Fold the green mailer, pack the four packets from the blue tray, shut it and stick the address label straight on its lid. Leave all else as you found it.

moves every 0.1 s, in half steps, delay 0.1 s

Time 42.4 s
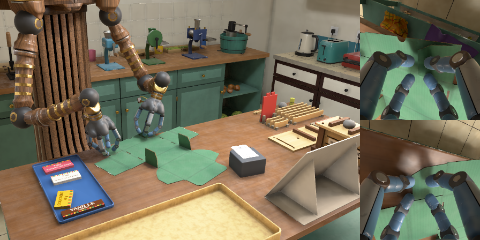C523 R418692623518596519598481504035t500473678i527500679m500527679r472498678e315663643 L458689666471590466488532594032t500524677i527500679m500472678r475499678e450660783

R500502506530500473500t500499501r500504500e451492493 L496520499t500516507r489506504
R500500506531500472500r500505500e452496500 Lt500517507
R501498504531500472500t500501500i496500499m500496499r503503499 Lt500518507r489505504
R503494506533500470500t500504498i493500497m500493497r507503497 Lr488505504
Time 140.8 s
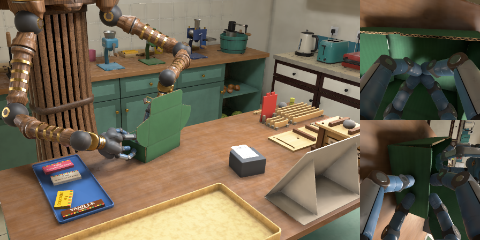C523 R448680610560541569572435476040t500472679i533504681m505531680r474499678e319649619 L472681642478594474490525596004t500514671i509501668m500490668r490501668e503605762

Ri480486491m485483492r489502505 L500494497491500508500t500512507i517499509m500484509r483499509
Ri480485490m485482491
Ri479485490m484482491
R500500500500500500500t500501500i479485489m484481490r489503505 Li502500501
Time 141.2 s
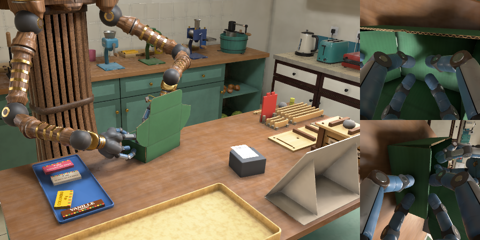C523 R448680610559541569572435477039t500472679i532503680m503531680r473498678e319649619 L472679641472591468489530595033t500527679i526500678m500474678r473500678e502608767

Ri478484489m484481490
Ri480486489r491506504
Rr494507502
Rt500503499i483489490r495508502 Lt500501500r500500501
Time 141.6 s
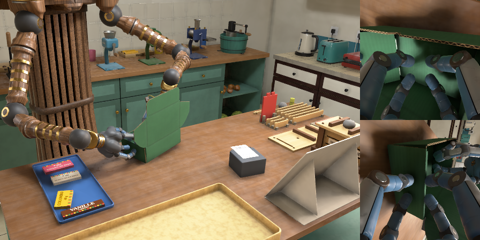C523 R448678609560541569572435477036t500471679i527499679m498526678r468496680e319649619 L472679641472591468488530595034t500527679i527500678m500473678r472500678e502608767

Rr496509502
R503514508t500504499i483489491m490486492r497509502 L500498500499500501500
R504526513500498503500r498510501 L501494499491500506500
R506538517i484490491r499511501 L501492496484500513500
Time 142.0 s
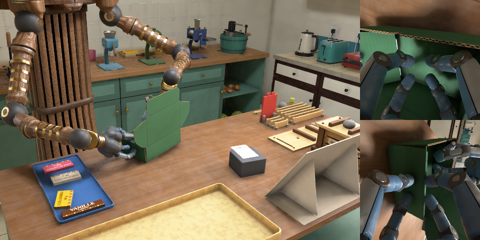C523 R448678610560541569572435477036t500471679i527499678m498527678r468497681e319649619 L472679641472590467488530595035t500528679i527500678m500473678r472500679e502608767

R507538518501498504500t500503499m490485493r500510501 L496496487479498518500
Rt500500499m489483492r499509501 L485502476474498523500
R506530511499496504500t500498500i481484490r499507501 L472504460473498524500
Ri479483489m486479490 L463506452476498521500e463556494
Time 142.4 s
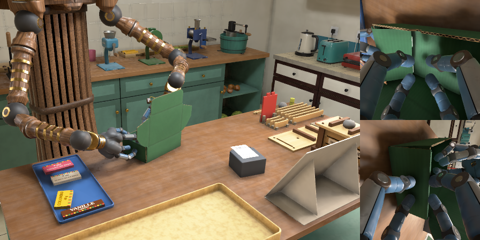C523 R448680610560541569572435476038t500474678i531504680m503532680r471501679e319650620 L469678636460579453482544588035t500528679i527500678m500473678r472500679e497617773

R503528511i478482489m485478490r498506502 L465530459484500513500e470542484
Rm484478489 L475550472e476532479
Ri477481489m484477489 L483548480e482522479
Ri476480488m483476488r499505502 L486532483
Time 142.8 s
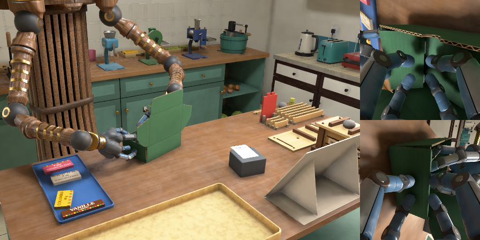C523 R448680610560541569572435476040t500473678i531504680m503532680r471501679e319650619 L462686628454571446478550584035t500528679i527500678m500473678r472500679e490628769

L484518484
Ri475479487m482475488 L486510486
R504526513m482474487 L487506487
R504524513i474478486m482474486r499505501 L489502486i501499501
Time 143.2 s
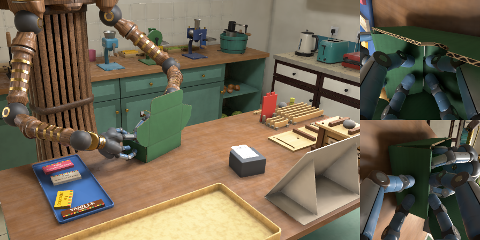C523 R448680610560541569572435476039t500473678i531503680m503531680r471501679e319650619 L459689624454571446478550584035t500528679i527501678m500473678r472500679e488629766

R503520514m481474486 L490500487
R504514516i474479485r500506501 L490500490
R504510516m482475486 L490500490i502499501
R506506517r503508500 L489502489m501499501
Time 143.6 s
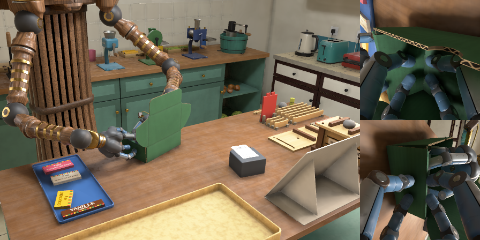C523 R448679610559542569573436476036t500472679i528499679m500528679r469497680e319649619 L457689622454571446478550584034t500528679i526501678m499474678r472500679e488629764

R507506518t500501500 L487504487i504497502m502497502
R508506520m486479487r506511499 L486506486
R507508521t500504500i479485487r507512499 L482508484i506494503m503494503
Rt500505499i480486487m488482488r509513498 L480510483i508493504m504492504
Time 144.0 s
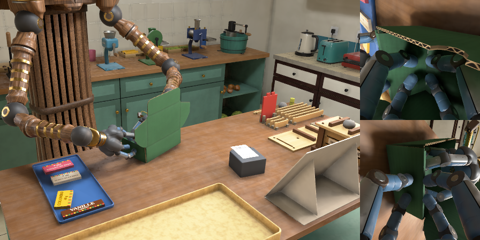C523 R448677610558544568574436478035t500469680i525495678m496524678r467494681e319649618 L457688621454570446478550584030t500528679i523506676m497478676r472500679e488630763

R508510523i481487488m489483489r510514497 L479512482i509492505m505489505e497498477
R510512524t500506499i482488489m490484490r511514496 Li511492506m506487506
R511516525t500507498i483488489m491485490r512515495 L480514486504500496500i513491508m507485508
R511520525t500507498i484489490m491485491r514516495 L480516486506500494500i514486508m508483508
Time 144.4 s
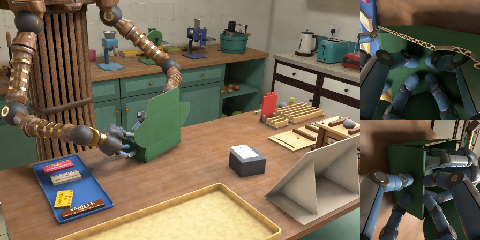C523 R448677610558545568574437479035t500470680i524496677m496524677r466495681e319648618 L456688620454571446478550584028t500528679i522507675m496480674r472500679e488629762

R511522523t500507498i484490491m492485491r515517494 L480518486507500493500i515485509m509482509
R511526523t500507498i485490491m493485492r516517493e510506507 L480520486507500493500i517487509m510480509
R511530520m493485492r517517493 L480520486510500493500i518486509m511479509
R511534520i485488492r517517492 L480520483510500493500i519485509m511478509
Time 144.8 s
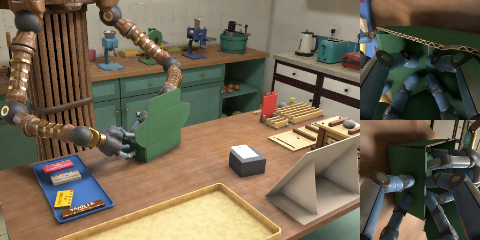C523 R448678610558544568574437478035t500473679i525499678m498527678r467498681e319648618 L457688620457575449480547586029t500528679i522506676m497479675r472500679e490626760

R510534518t500504498i485487492m492483492r517516492 L480522483507500493500i520484509m511477509
R508536520r517516492 L479522484i521483509m511476510
R508534520t500501499 Li521482509m510475510
Rt500498500i481485491m487481491 L476520482504500499500i522482508m510474509
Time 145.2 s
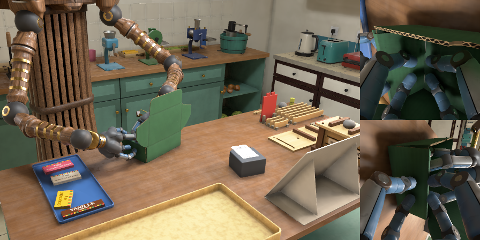C523 R448680610559542569573436476033t500477677i530502679m503530679r473502678e320649618 L458688621460578451482545587031t500528679i524504678m500477677r472500679e491624758

Rt500496502i480484491m486480491r512511495 Li522482507m509473509
Rt500495502i479483491m486479491 Li522482507m508473509
Rt500496502i479483490m485479490r510509496 Li523482507m508472509
Rt500495502r509508497 Li523481507m508471509
Ri478482490m484478490 Li524481507m507470509
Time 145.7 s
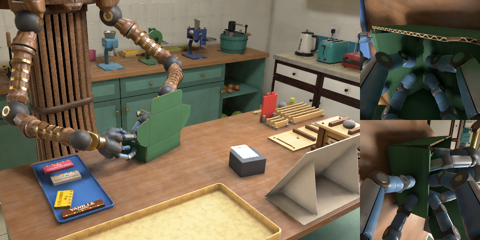C523 R448680610560541569573436476037t500474678i530502679m503530679r475504677e320649619 L458688621460578452482545588032t500528679i525502678m501476677r472500679e491624758

R508524520497494503500m484478489r508507498 L479512484501498499500m507469509
R510518518i477482490m483477489r507506498 L483506489499496501500i525481506
R513510521499494501500i477482489r506506499 L486500489497498503500m506470509
R511506523499494501500m483478489r505506499 L484494487496500504500m505470508
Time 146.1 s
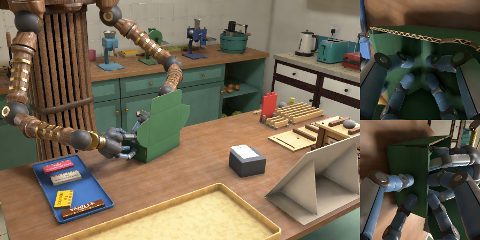C523 R448679609559542569573436476038t500470679i529500679m502528679r476502677e320648618 L458689622460577451480545587035t500528679i527498679m503473679r472500679e491625759

R510504524t500501500 L483492483494500506500i524486506m504471508
R508506525m485481489r506508499 L480492483494500506500i523488505m503472507
R510508524t500504499i480487489r507510498 L480494483i522489505
Rt500505499i481488490m487484490 L482496484494498503500m503474506
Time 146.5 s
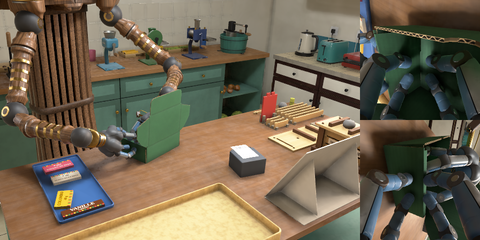C523 R448677609558543569574436478036t500468680i525496678m497524678r472498679e320648617 L457688620458575449479547586039t500528679i529494680m501469681r472500679e490627760

R511514525t500506498i483489490m488485490 L482498484i521491505m503476505
R511514525t500506498i484490491m489486491r509512497 L482500484m504481504
Rt500507498i485491492m490487492 L482500484i518492504m506483503
Rt500508497i486492492m491488492 L482502484i518493504m506484503
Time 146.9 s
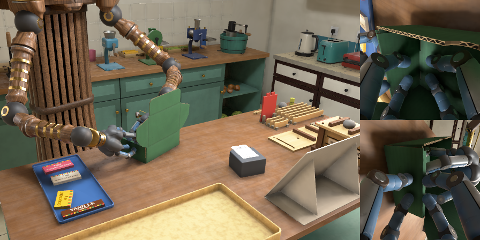C523 R448677609557544569574437479036t500468680i524496677m496524678r471498679e320647617 L456688619457573447478548585043t500528679i530494680m499465682r472500679e489628761

Ri487492493r510513497 L482504484i517494505m507485503
Rt500509496i488493493m492489492r510513496 Li517495505m507486503
Rt500509496i488493494m493489493 Li517496505m508487503
Ri489494494r510513496 Li517497505m508488503
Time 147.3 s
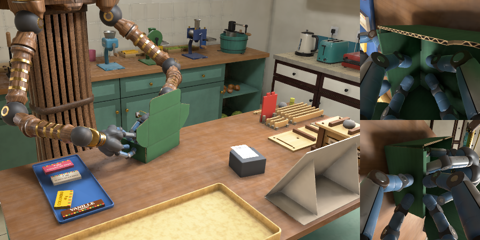C523 R448677609557544569574437479035t500471679i524497677m497525677r471499679e320647617 L456688619457573447477549584041t500528679i530496679m498467681r472500679e488628761

Rt500508497i490494495m494489494 Lm509489504
Rm494490494 Li516497506m510489504
Ri491494496m495490495r510512497 L482504490501502499500m510490504
Ri491495496m495490495 Li516496506
